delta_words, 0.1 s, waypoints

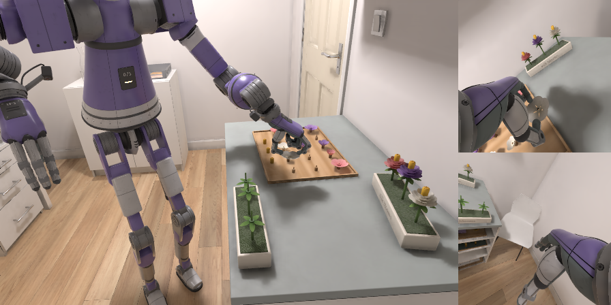R -377 269 485, 0 100 0, 61 0 -79, 96, tips 15 -12 123, 21 106 124, 4 106 125, -13 107 122. L 162 442 787, 0 100 0, -99 0 14, 25, tips 16 -20 106, 16 -75 108, 7 -44 66, -10 -41 59. Base. Camera 542, -3 47 88, 100 6 0

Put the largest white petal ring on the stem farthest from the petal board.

R right 0 tipaway 0 L left 34 up 25 near 78 cw 17 close 4t500498499i500502499m500500500r500500500 B500500500
